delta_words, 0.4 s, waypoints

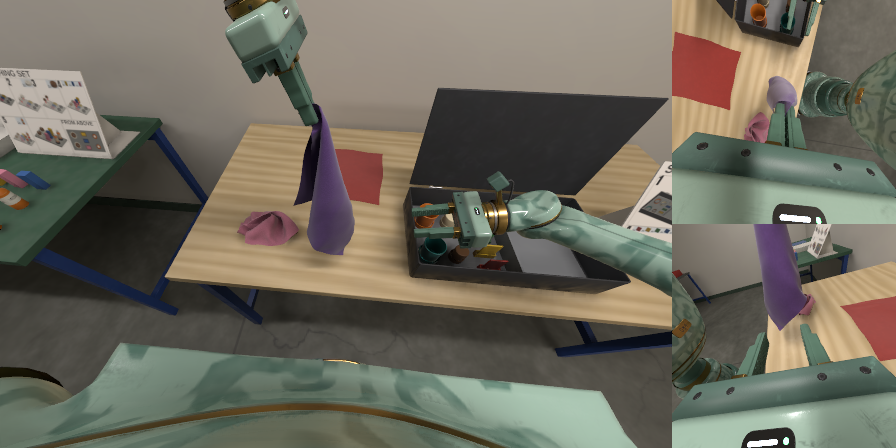R 178 394 280, -96 27 10, 11 0 99, 45. L -38 174 316, 34 94 -3, -10 0 -99, 2. Base. Head 5 55. Camera 605, 0 82 57, 100 0 0

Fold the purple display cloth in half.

L right 0 close 2 B500500500 E500500
